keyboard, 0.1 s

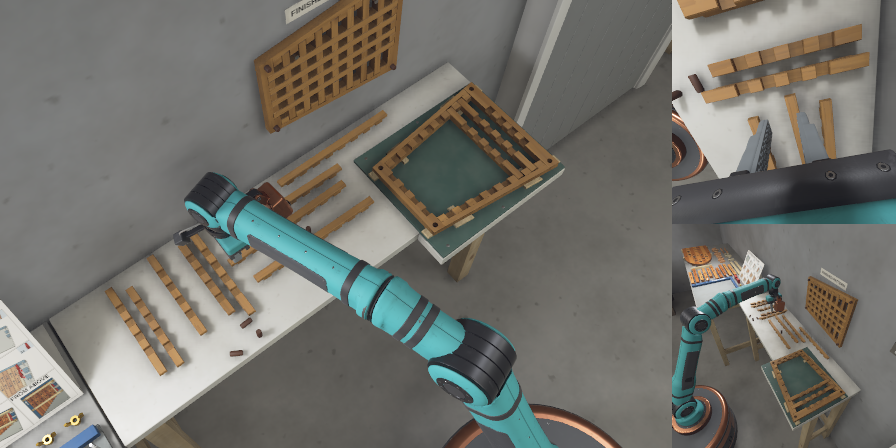R -242 1327 625, 0 100 1, -61 0 79, 31. Camera 1419, -1 89 46, 100 1 0

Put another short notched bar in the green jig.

> a6 f6 s3
